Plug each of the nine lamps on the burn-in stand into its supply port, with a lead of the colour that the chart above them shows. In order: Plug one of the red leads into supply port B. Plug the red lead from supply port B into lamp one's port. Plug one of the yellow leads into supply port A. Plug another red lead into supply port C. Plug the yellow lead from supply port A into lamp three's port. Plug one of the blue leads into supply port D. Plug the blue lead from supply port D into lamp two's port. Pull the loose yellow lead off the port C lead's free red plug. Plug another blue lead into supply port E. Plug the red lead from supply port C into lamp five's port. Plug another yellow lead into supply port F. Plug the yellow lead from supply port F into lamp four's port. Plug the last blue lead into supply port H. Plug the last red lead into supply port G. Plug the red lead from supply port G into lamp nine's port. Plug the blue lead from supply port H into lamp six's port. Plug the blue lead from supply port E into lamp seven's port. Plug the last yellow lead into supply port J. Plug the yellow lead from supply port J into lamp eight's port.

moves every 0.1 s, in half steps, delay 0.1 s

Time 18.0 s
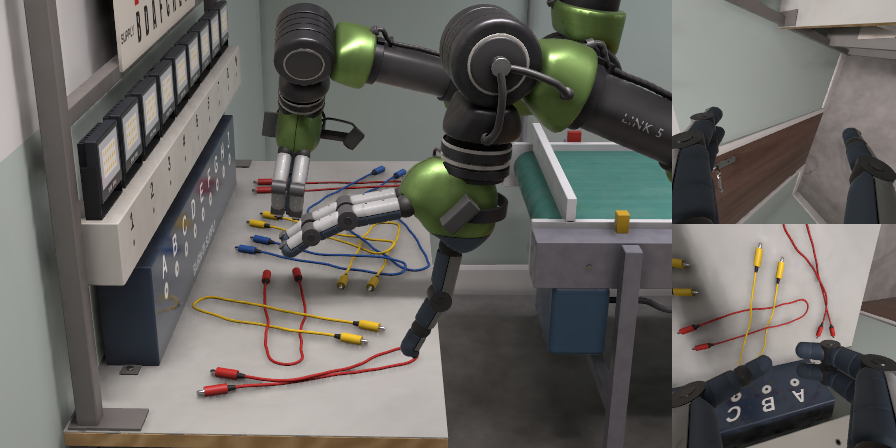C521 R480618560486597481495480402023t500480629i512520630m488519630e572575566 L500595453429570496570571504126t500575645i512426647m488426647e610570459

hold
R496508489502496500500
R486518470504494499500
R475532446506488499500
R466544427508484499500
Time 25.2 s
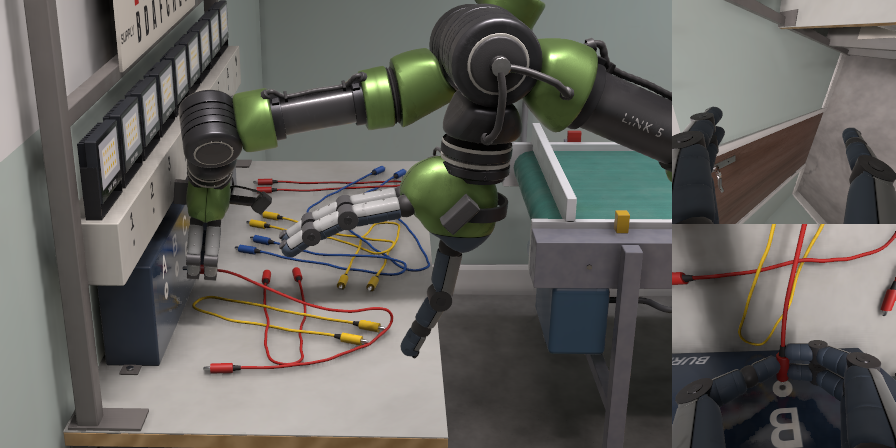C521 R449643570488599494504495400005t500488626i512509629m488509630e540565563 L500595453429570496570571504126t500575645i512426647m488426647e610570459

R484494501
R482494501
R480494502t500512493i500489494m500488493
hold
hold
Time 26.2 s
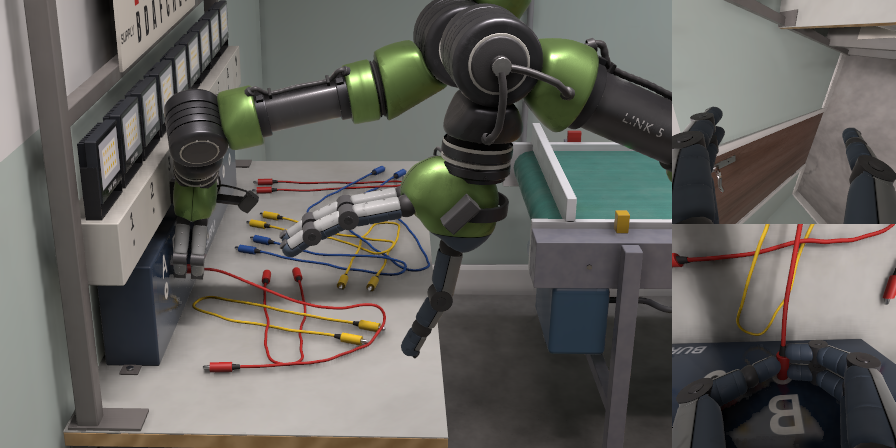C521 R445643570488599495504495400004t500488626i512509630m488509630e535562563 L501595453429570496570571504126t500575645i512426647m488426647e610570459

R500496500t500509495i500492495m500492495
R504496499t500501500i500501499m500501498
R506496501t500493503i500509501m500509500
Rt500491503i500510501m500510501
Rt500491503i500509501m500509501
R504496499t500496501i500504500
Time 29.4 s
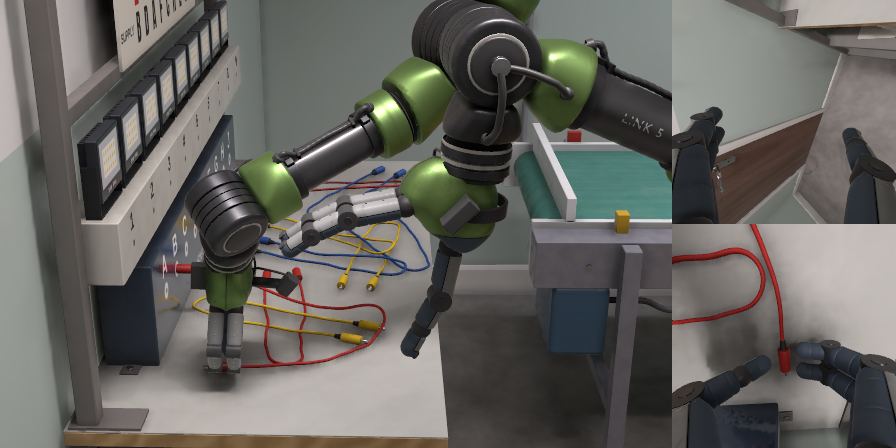C521 R461657533493600496502496400024t500479630i512520631m488519630e535560547 L500595453429570496570571504126t500575645i512426647m488426647e610570459

R502518502t500505500i500495500m500495500
R502514502t500505500i500495500m500495500
Rt500504500i500495500m500495500
Rt500504501i500495500m500495500
Ri500495500m500501500
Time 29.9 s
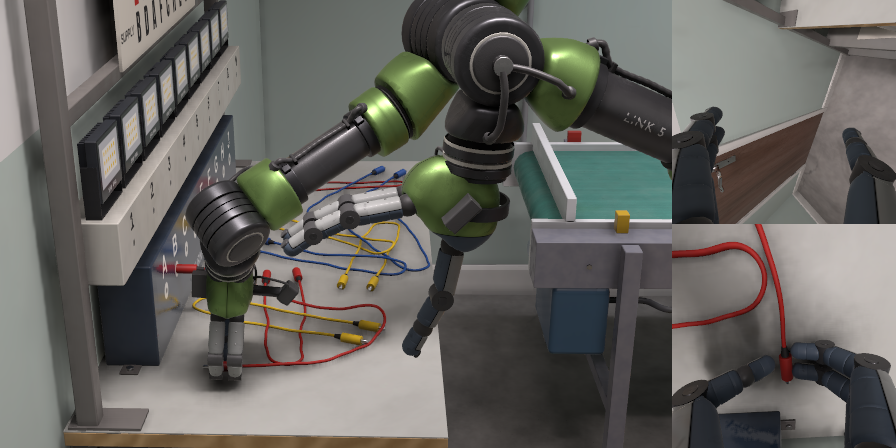C521 R461660533492600497502497400015t500483628i512515631m488515630e532557546 L501595453429570496570571504126t500575645i512426647m488426647e610570459

Ri500495500
Rt500503501i500495500
Ri500495500
Rt500501500i500498499m500498499
Rt500507496i500494496m500492497
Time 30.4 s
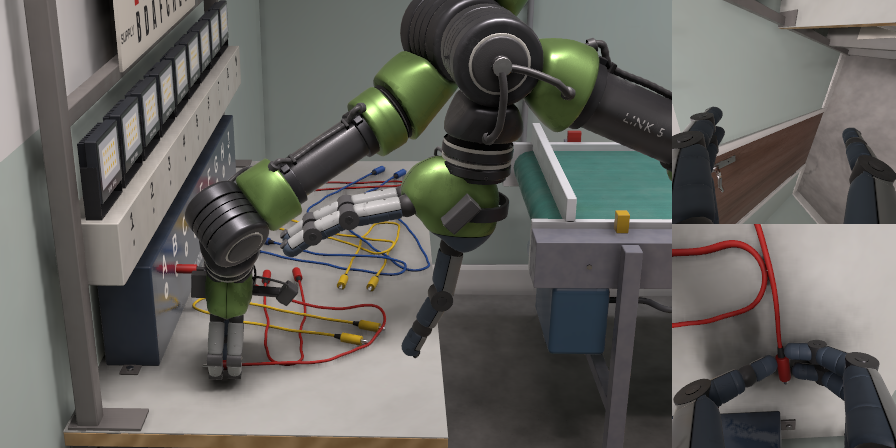C521 R461660533493600497502497400010t500485628i512509631m488515630e532557545 L501595453429570496570571504126t500575645i512426647m488426647e610570459

Rt500513491i500491493m500488494
Rt500514491i500490493m500489494
Rt500513493i500490495
Ri500490495
R504498499
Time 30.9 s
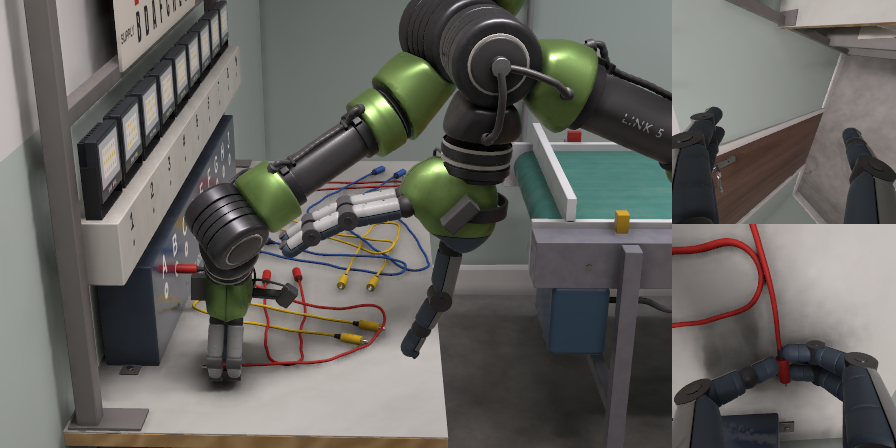C521 R460661533493600496502497400004t500487625i512507628m488511629e531557545 L501595453429570496570571504126t500575645i512426647m488426647e610570459

R504490499
R506480499
R506464497
R502434489
R500404478
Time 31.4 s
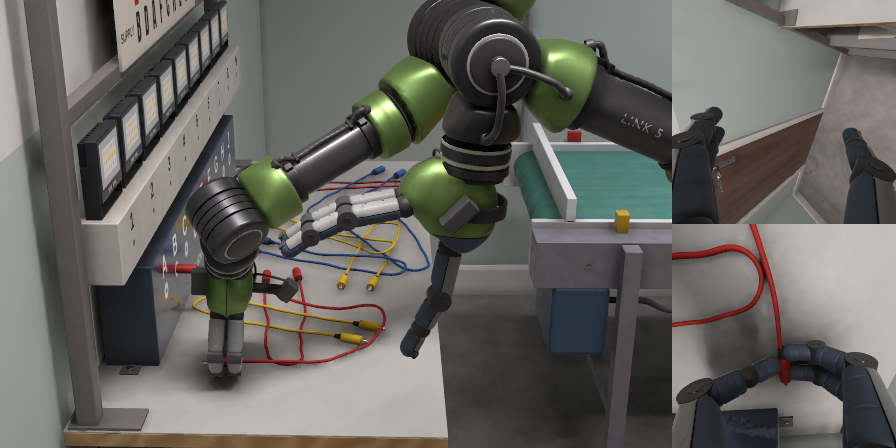C521 R461659532493600496502496400004t500488626i512508629m488511629e535560547 L500595453429570496570571504126t500575645i512426647m488426647e610570459

R494378467498498500500
R490364459
R487356454498498498500
R485356454
R476366458
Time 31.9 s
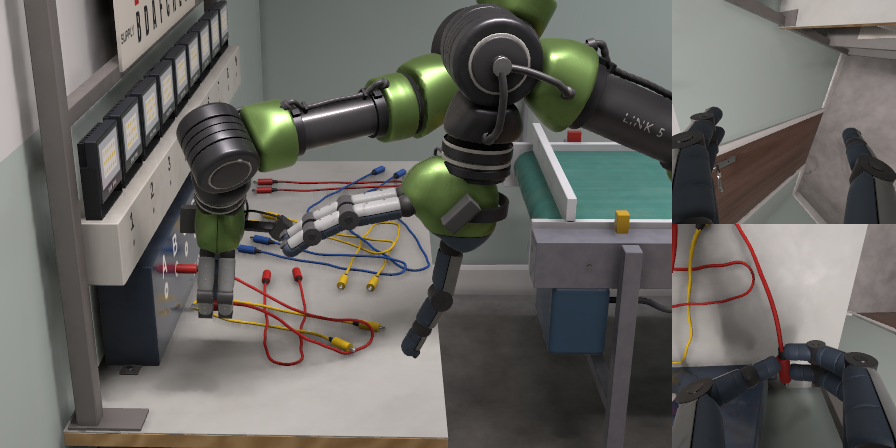C521 R459633526492600495503496400004t500488626i512508630m488511629e541563547 L501595453429570496570571504126t500575645i512426647m488426647e610570459

R463386466
R451424479
R448460492
R464486501
R482496503498500500500
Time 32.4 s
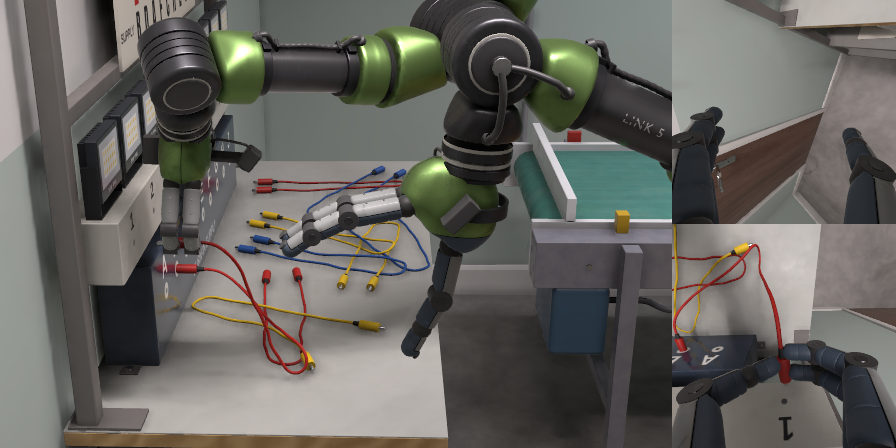C521 R451612519493600495504495400004t500488626i512508630m488511629e533557542 L501595453429570496570571504126t500575645i512426647m488426647e610570459

hold
R502498502
hold
hold
hold
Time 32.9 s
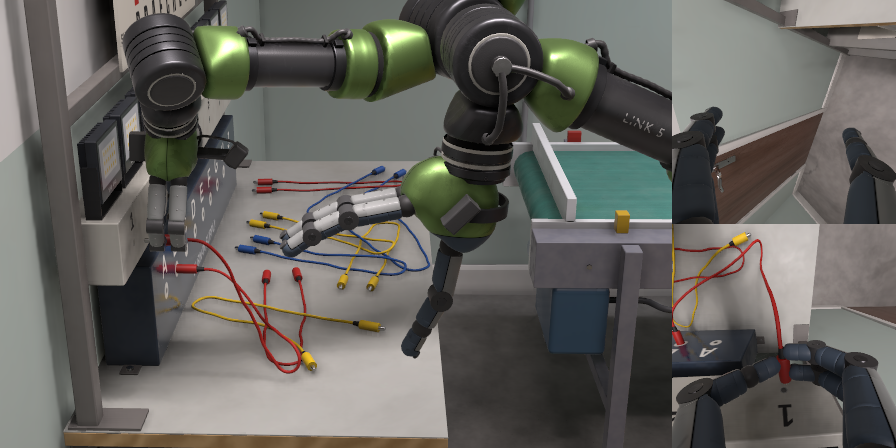C521 R449611519493600494504495400004t500488626i512508630m488511629e531556542 L501595453429570496570571504126t500575645i512426647m488426647e610570459

hold
hold
hold
R500500502500508498500
R498502502501514496500
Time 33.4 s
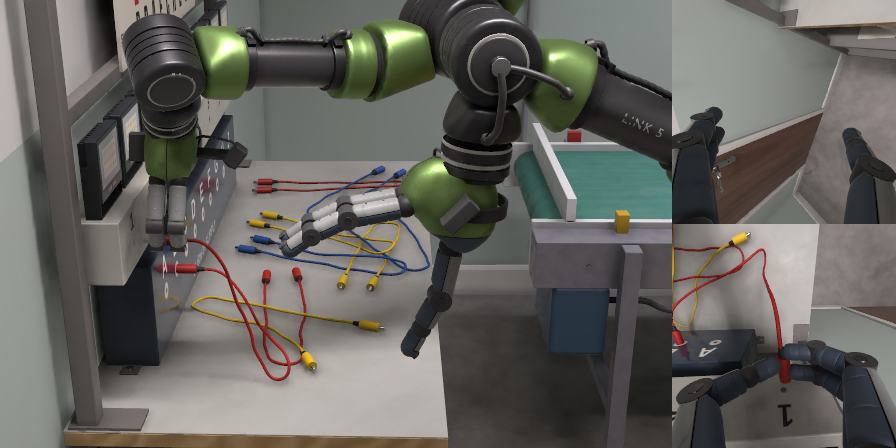C521 R449611519493600494504494400004t500488626i512508630m488511629e531556542 L500595453429570496570571504126t500575645i512426647m488426647e610570459

R494502503
R490500502
R488498502
R486498503
R484496501
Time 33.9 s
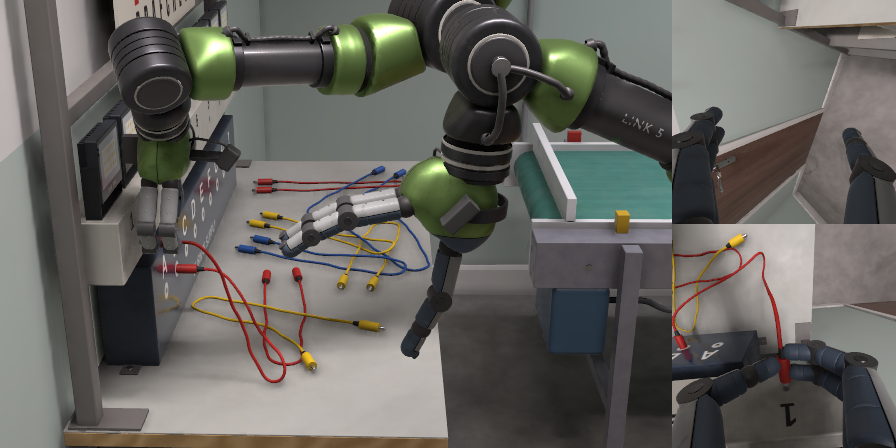C521 R447612519495600495497495400004t500488626i512508630m488511629e528553541 L500595453429570496570571504126t500575645i512426647m488426647e610570459

R484496501
R484496501
R480496502
hold
hold
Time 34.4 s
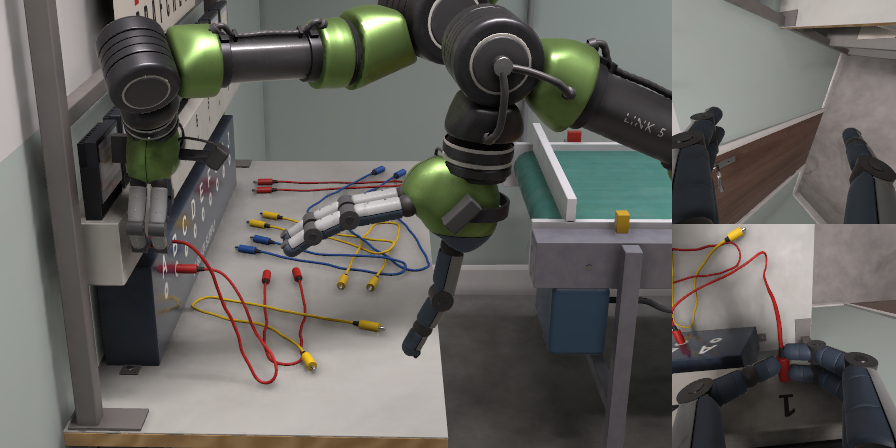C521 R444612519495600495497495400004t500488626i512508630m488511629e524550540 L501595453429570496570571504126t500575645i512426647m488426647e610570459

hold
Rt500512493i500488493m500490495
hold
hold
R500496502
R506496501t500508495i500491494m500493496
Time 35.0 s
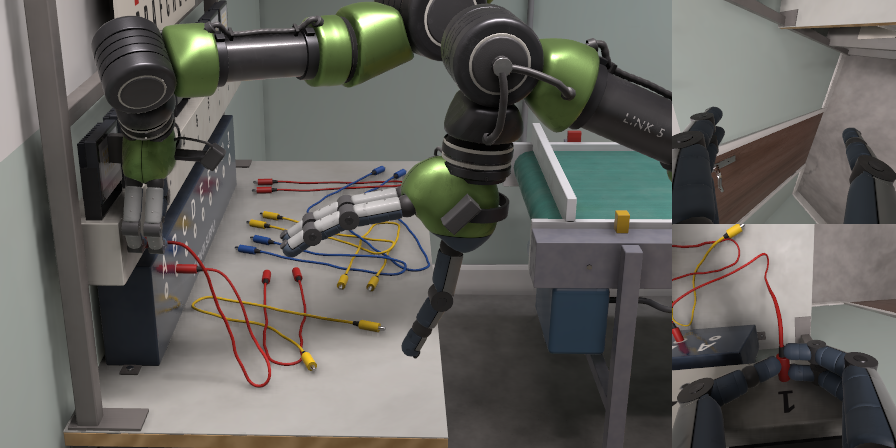C521 R443612519495600495497495400004t500489626i512508630m488510629e524549540 L501595453429570496570571504126t500575645i512426647m488426647e610570459

Rt500499500i500501498m500501499
Rt500492503i500510500m500508501
Rt500491503i500511500m500509501
R506494501498500500500t500491504i500510501m500508502
R513482502496496509500t500496502i500505501m500504501
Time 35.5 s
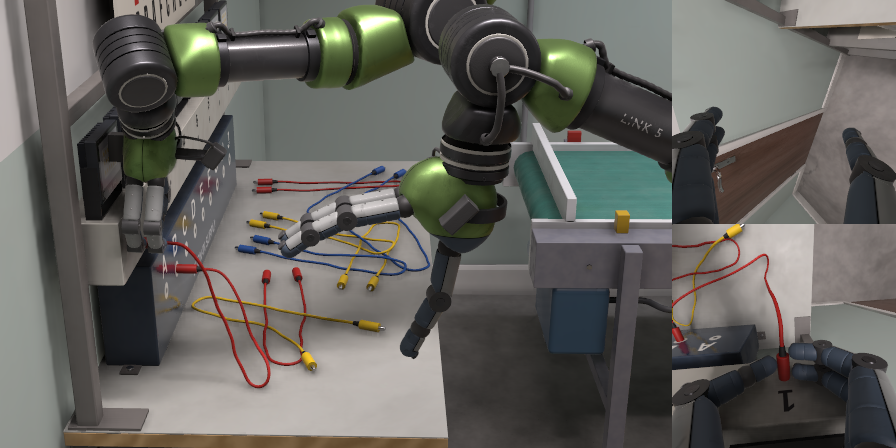C521 R443611519494600495497495400016t500483628i512515630m488516630e525550540 L500595453429570496570571504126t500575645i512426647m488426647e610570459

R523470504494494520500m500501500
R540468509489504529500t500501500
R558472516482522536500
R573484521473546540500
R582496525463564542500
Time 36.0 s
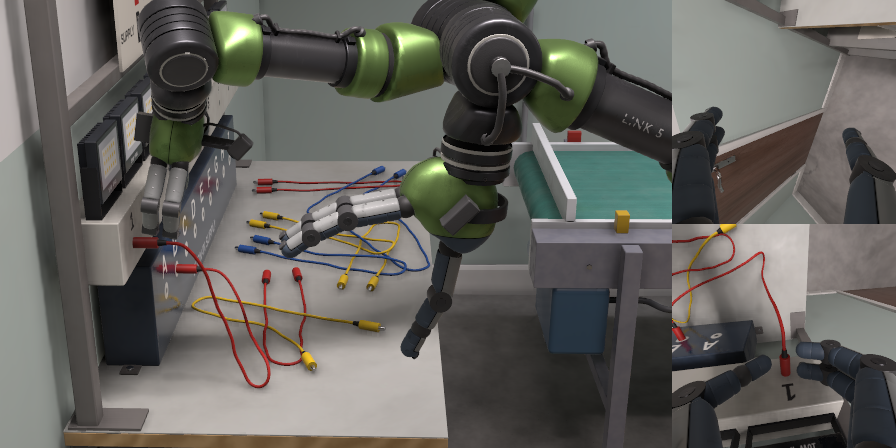C521 R449606520480597489496488401023t500479630i512520631m488519630e537560545 L500595453429570496570571504126t500575645i512426647m488426647e610570459

R581510531452578538500
R576522535445586531500
R568534538439594522500
R562542539437600512500
R559548542436606498500
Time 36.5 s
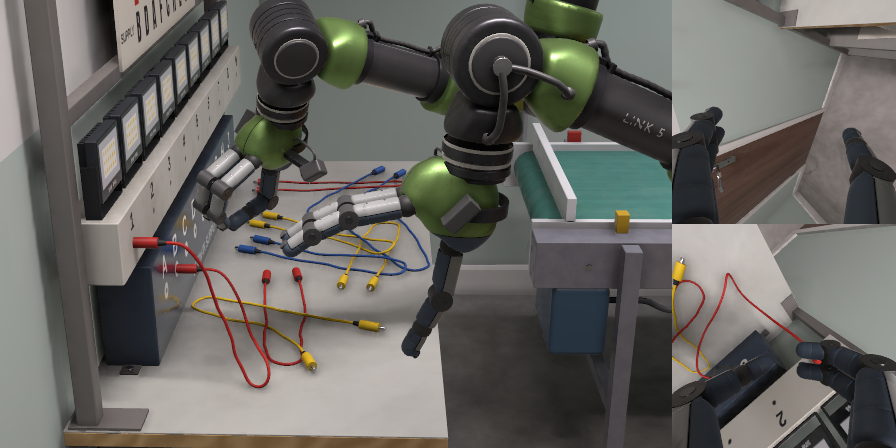C521 R463608525449583480457455422023t500480630i512520631m488519630e563573559 L501595453429570496570571504126t500575645i512426647m488426647e610570459

R555548543436610486500
R554550541440612475500
R553548541447612465500
R552548539455608456500
R550548539462602448500
